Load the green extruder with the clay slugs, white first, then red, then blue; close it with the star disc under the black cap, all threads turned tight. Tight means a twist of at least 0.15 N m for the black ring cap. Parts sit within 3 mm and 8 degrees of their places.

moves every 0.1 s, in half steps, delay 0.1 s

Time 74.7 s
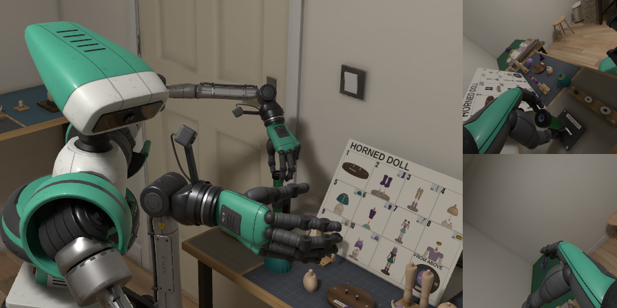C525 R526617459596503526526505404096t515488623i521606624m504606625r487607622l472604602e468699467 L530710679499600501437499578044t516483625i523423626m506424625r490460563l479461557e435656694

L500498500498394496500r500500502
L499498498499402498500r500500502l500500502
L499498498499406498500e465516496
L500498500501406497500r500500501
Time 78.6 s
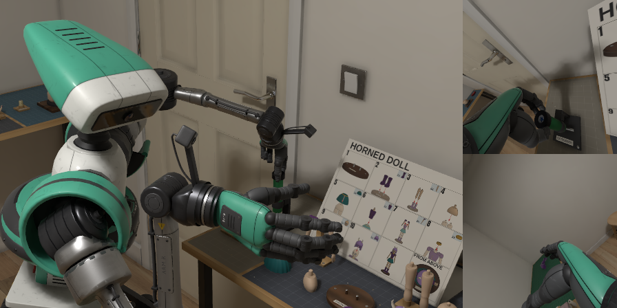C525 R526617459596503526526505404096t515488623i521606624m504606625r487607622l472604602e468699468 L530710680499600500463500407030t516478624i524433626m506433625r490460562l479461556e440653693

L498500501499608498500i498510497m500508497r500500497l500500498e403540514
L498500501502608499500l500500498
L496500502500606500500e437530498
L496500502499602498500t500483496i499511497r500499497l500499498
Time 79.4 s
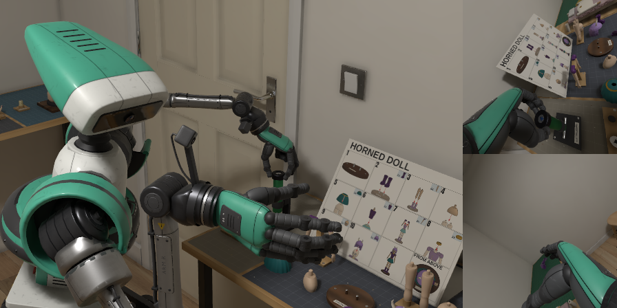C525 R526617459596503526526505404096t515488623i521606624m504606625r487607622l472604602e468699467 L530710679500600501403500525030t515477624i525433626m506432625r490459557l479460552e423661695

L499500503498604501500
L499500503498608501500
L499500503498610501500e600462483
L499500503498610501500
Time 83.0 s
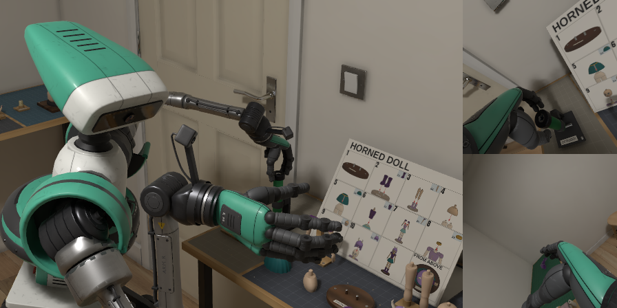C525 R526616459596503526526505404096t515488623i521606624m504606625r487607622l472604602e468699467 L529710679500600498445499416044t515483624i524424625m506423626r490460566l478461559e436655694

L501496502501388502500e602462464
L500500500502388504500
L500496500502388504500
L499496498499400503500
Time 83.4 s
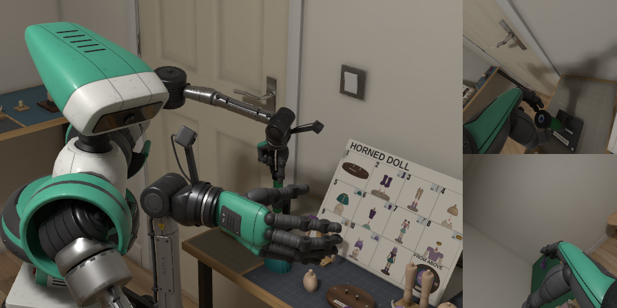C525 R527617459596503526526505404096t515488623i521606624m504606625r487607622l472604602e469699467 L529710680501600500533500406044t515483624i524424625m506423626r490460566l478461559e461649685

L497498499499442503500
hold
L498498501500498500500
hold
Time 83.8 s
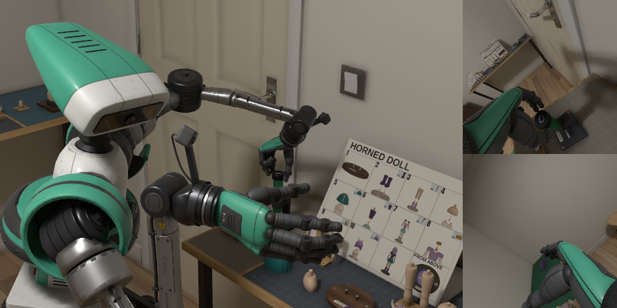C525 R526616459596503526526505404096t515488623i521606624m504606625r487607622l472604602e469699467 L529710680500600500565500424044t515483624i524424625m506423626r490460566l478461559e465649683

hold
L500500500500496500500t500496500i500504500m500505500
L500500500500494500500t500495500i500505500m500506500
L500500500500500500500t500495500m500506500
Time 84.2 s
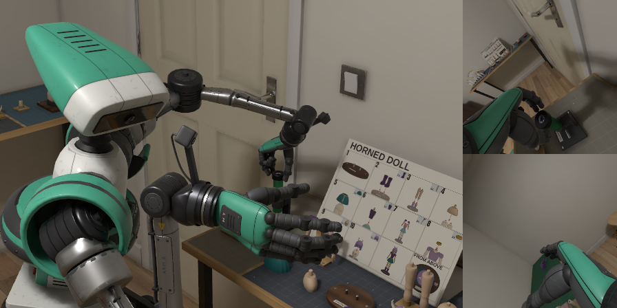C525 R526617459596503526526505404096t515488623i521606624m504606625r487607622l472604602e469699467 L529710680500600500566500425040t515481624i524425625m506426626r490460566l478461559e465649683

L500500500500506500500t500499500i500504500m500506500
L498498501500512500500t500501500i500504500m500506500
L498498501500522500500i500504501m500506500
L500500500500556500500i500504500m500500499e469494519
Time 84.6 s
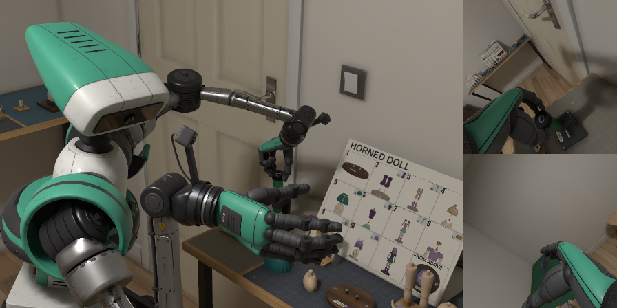C525 R526617459596503526526505404096t515488623i521606624m504606625r487607622l472604602e469699467 L529710680500600500559500419034t515481625i524431625m506433626r490460566l478461559e464649683

L502500499502590499500i500505500m500499499
L502498499502606499500t500498499i500502499m500502499
L500498500500608500500t501487498i499507498m500508498r500500499l501500499e416514538
L499498498500608500500t502475494i498512496m499514496r500500497l501500497
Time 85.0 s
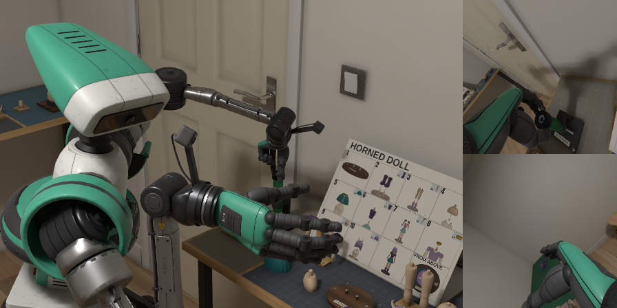C525 R526617459596503526526505404096t515488623i521606624m504606625r487607622l472604602e469699467 L529710680499600500492500400032t516480624i524433625m506433625r490460566l478461559e450650690

L499498498501608497500t502467490i498517495m499516494
L499500498501608497500t502469490r500500497
L499500498500608500500i497518494m500516493r500500497l501499498
L499500498500608500500l501499498
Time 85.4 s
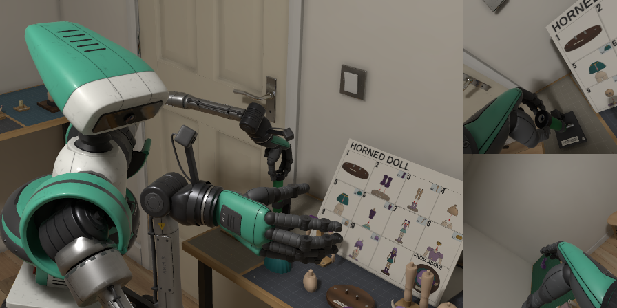C525 R526617459596503526526505404096t515488623i521606624m504606625r487607622l472604602e468699467 L529710680499600500423499436028t516477624i525433626m505434625r490460562l479461556e430658695

L497500499499606498500r500500497l500500498
L497500499499600498500t501470490r500500497l500500498
L497500499500596500500e483512497
L496500500498596501500m500517493r500499497l500499498
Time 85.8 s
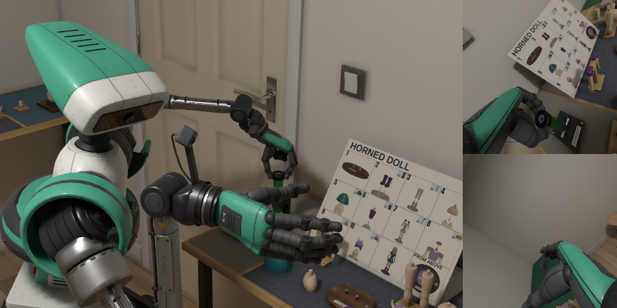C525 R526617459596503526526505404096t515488623i521606624m504606625r487607622l472604602e468699467 L530710679500600501400500497029t516477624i524433625m506434625r490460559l479460554e422661695

L496500502498594501500
L496500502498596501500
L496500502498602501500r500499499l500499499
L496500502498608501500
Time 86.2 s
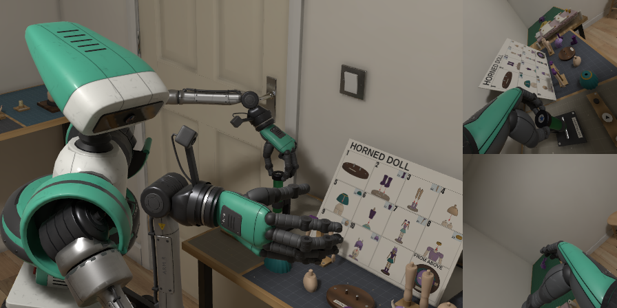C525 R526617458596503526526505404096t515488623i521606624m504606625r487607622l472604602e468699467 L530710679500600501428499570029t515477624i524433625m506434626r490459557l478459552e431658695

L496500502498610501500e600462483
L496500502499610503500r499499499
L497500503499608503500
L499500503499592503500e595482459
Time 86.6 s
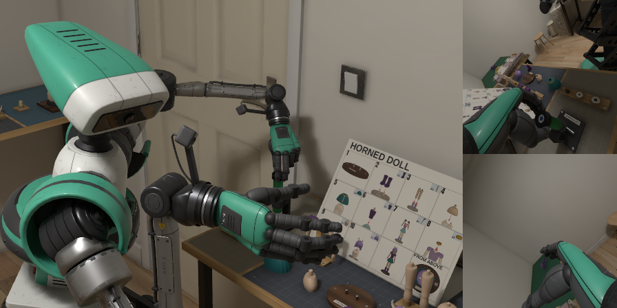C525 R526617458596503526526505404096t515488623i521606624m504606625r487607622l472604602e468699467 L529710679501600500491500600029t515477624i524433625m506433626r490458556l478458551e447652692

L499500503501552502500
L499500503501516502500
L497500503
hold
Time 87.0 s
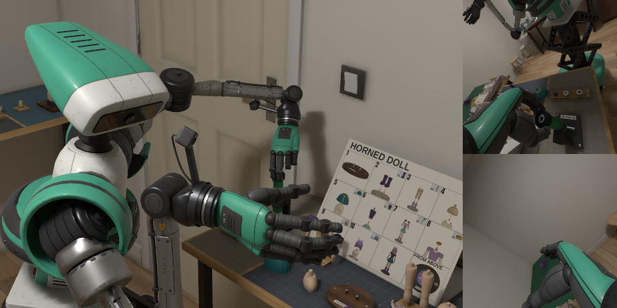C525 R526617458596503526526505404096t515488623i521606624m504606625r487607622l472604602e468699467 L529710679501600500523500597029t516477624i524433625m506434626r490458556l478458551e459650687

L497500503501516502500
L497500503501560502500
L499500503501578502500
L499500503501550502500
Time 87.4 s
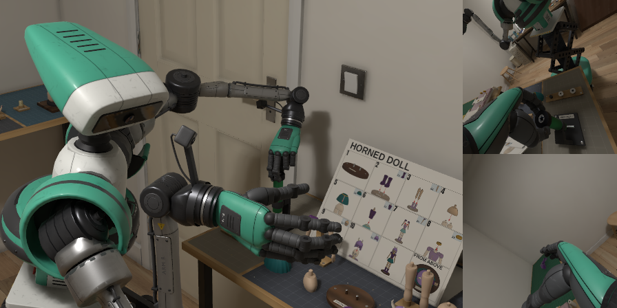C525 R526617458596503526526505404096t515488623i521606624m504606625r487607622l472604602e468699467 L530710679501600499554500584028t518477624i523433626m506434626r490458556l478458551e466650682

L497500503501518502500
Lt496470490r500499500
hold
L498500505501508502500
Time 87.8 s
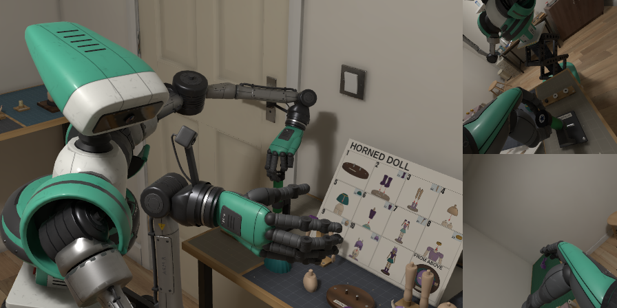C525 R526617458596503526526505404096t515488623i521606624m504606625r487607622l472604602e468699467 L530710679501600499560500580028t519477624i523433626m506435625r490457556l478458551e468650681

L498500505503528501500t495470490e518492485
L498500505503536501500
L498500505501524502500
Lt494470490
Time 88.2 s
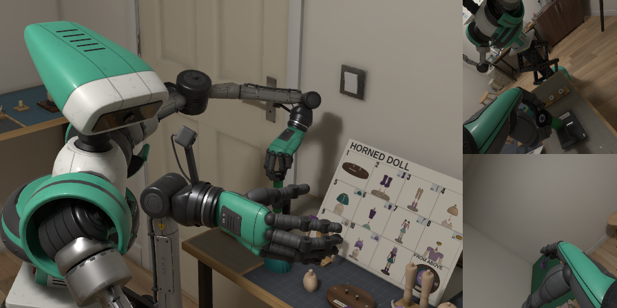C525 R526617458596503526526505404096t515488623i521606624m504606625r487607622l472604602e468699467 L530710679500600500574500568028t519477624i523432626m505435625r490457556l478458551e471649678

hold
Lt493470490
L498500505500500500500t496482495i499511497m500510496
L498500505500498500500t499497500i500502500m500502500
L498500505500496500500t500501500i500499500m500499500
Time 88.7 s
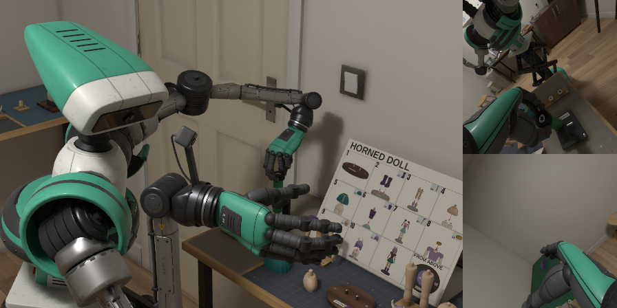C525 R526617458596503526526505404096t515488623i521606624m504606625r487607622l472604602e468699467 L529710679500600500574500567029t519477624i523432626m505435626r490457556l478458551e471649678

L498500505501494502500t500502500i500499500m501499500
L499500503501494502500i500498499m500499499
L500500500500492500500t501503500i500498500m500499499
L500500500500492500500t499506500i500493500m500492499r500501502l500501502
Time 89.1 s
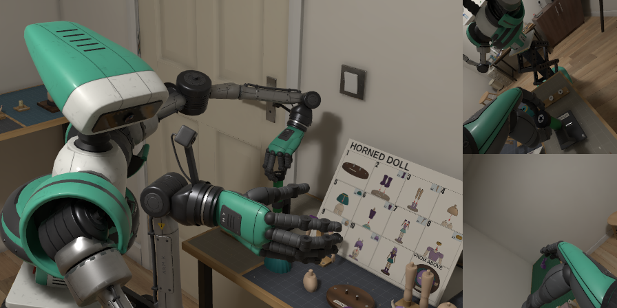C525 R526617459596503526526505404096t515488623i521606624m504606625r487607622l472604602e468699467 L529710679500600500571500570034t519479624i523430625m505431626r490457556l478458551e470649679

L498498501500494500500t498510500i500489500m501485499r500502504l501502503
L500496500500494500500t497514500i500485500m501481499r501503504l501502505
L500490500500494500500t497512500i500487500m501486500r500501505l500501504
L497480499500494500500t498507500m500493500r500500504l500500502
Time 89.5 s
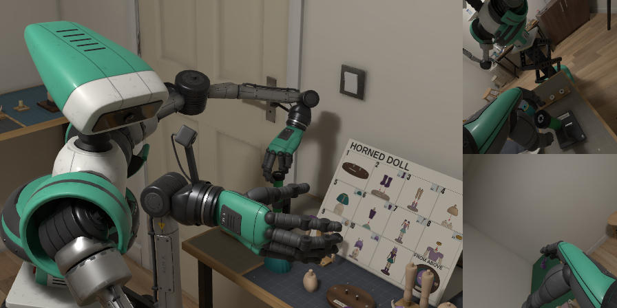C525 R526617459596503526526505404096t515488623i521606624m504606625r487607622l472604602e468699467 L529709680500600500567500574065t516493625i523414626m506412625r490460561l479461556e469649680

L493466499501492497500r500500504l500500502
L482458499503488492500r500500502
L466460498503482488500r500500502l500500502
L454466497503476483500m501501500
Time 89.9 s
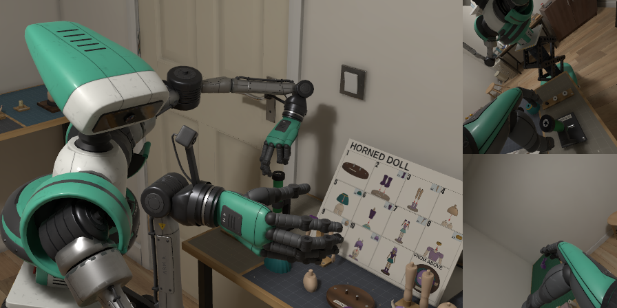C525 R527617459596503526526505404096t515488623i521606624m504606625r487607622l472604602e468699467 L527703679504600502562496578070t515496625i523411626m506410625r490460565l478461558e465647683

L448472497504472480500l501500501
L446476496504472480500l501500501
L445478495502474481500
L447478494502474481500
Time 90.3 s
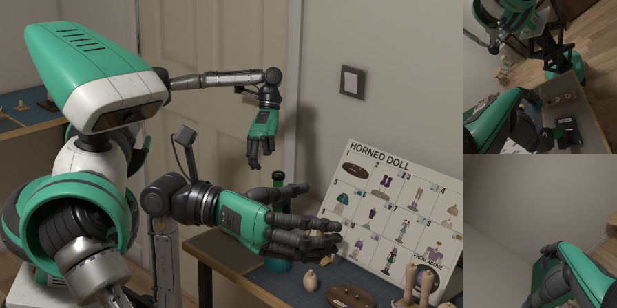C525 R526617459596503526526505404096t515488623i521606624m504606625r487607622l472604602e468699467 L515696679519598508542484589070t515496625i523411626m507411625r490459566l479461559e438652694

L447480494504474480500
L447480494504474480500e419558500
L447480496503474483500
L459484497502480486500
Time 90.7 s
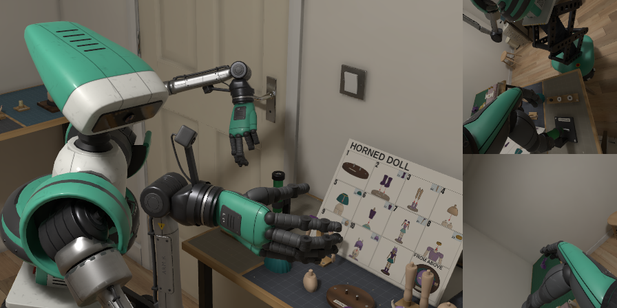C525 R526617459596503526526505404096t515488623i521606624m504606625r487607622l472604602e468699467 L506692678530594515524477594070t515496625i523411626m507411625r490459566l479461559e423661695

L478492499501490493500
hold
hold
hold
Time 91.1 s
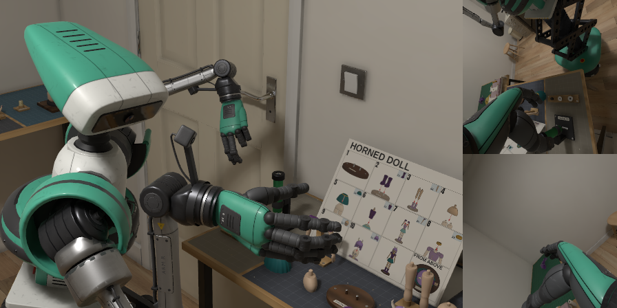C525 R526617459596503526526505404096t515488623i521606624m504606625r487607622l472604602e468699467 L502691677533592518516475596070t515496625i523411626m507411625r490459566l479461559e416667694

hold
hold
hold
hold
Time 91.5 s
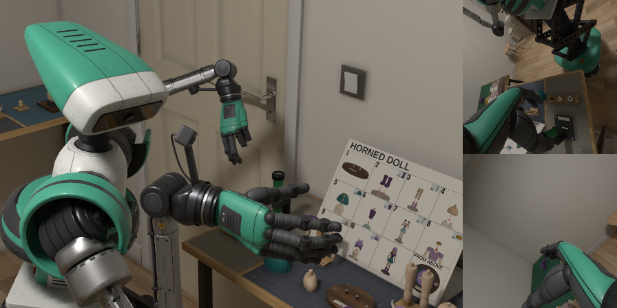C525 R526617459596503526526505404096t515488623i521606624m504606625r487607622l472604602e468699467 L502691677533593518516475596070t515496625i523411626m507411625r490459566l479461559e416667694

hold
hold
hold
hold
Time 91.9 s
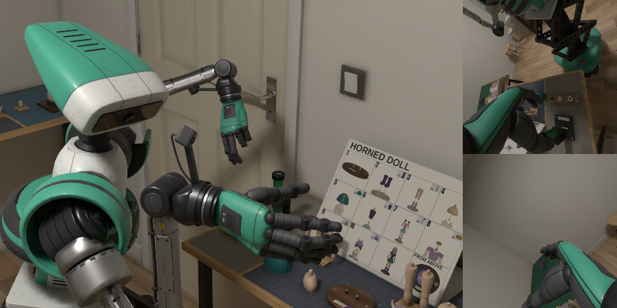C525 R526617459596503526526505404096t515488623i521606624m504606625r487607622l472604602e468699467 L502691677533593518516475596070t515496625i523411626m507411625r490459566l479461559e416667694

done
